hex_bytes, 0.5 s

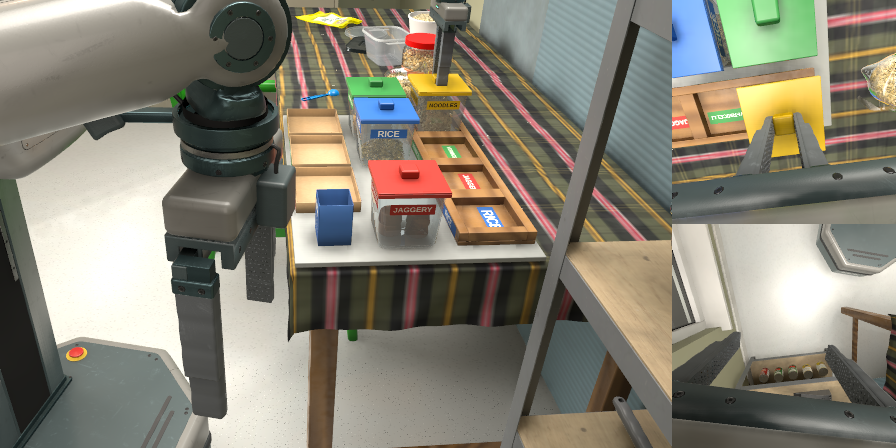R -67 362 401, 0 100 0, 17 0 99, 128. L 250 458 1380, 0 100 0, -11 0 99, 29. Base. Camera 607, 2 52 85, 100 -4 0

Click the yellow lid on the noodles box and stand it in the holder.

8007FC802800800800000806807806800800800AF9800800800
